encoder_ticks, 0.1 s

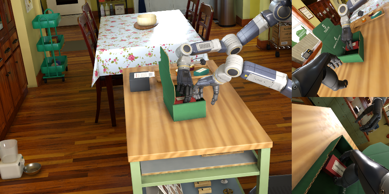R joints 2 58 -42 44 68 -72 -83, 612 21 58, 23 3 -97, -15 99 0, 50, tips 15 14 124, 23 79 125, 6 79 125, -10 42 56, -22 42 51. L joints 60 52 -59 88 76 -75 -38, 538 247 152, 11 -13 -99, -66 73 -17, 52, tips 15 -13 125, 21 -80 125, 4 -80 125, -13 -81 122, -28 -82 109. Torso joints 666. Base. Camera 778 1797 866, 1 -91 -40, -100 2 -7
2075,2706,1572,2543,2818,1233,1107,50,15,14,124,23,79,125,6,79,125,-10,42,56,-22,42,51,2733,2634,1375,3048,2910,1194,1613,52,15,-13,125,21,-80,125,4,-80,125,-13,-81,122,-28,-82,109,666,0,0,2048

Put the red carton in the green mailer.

2065,2693,1576,2515,2818,1257,1078,35,15,25,123,23,73,124,6,74,124,-11,43,56,-21,41,51,2733,2634,1375,3048,2910,1194,1613,52,15,-13,124,21,-80,125,4,-80,125,-13,-81,122,-28,-82,109,666,0,0,2048
